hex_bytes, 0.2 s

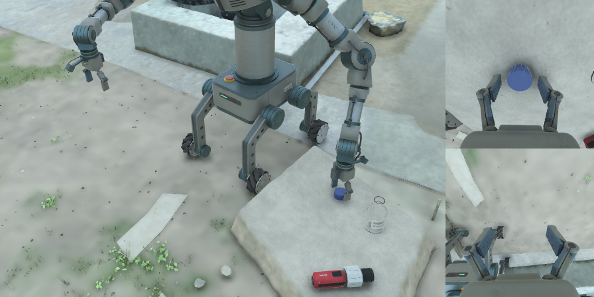R -544 964 1606, 0 100 0, -73 0 68, 96. L 384 1298 1303, 0 100 1, 42 1 -91, 70. Base. Camera 1421, -3 63 77, 100 5 0

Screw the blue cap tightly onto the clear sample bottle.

8008008008008008000007FD80084E800800800443800800800
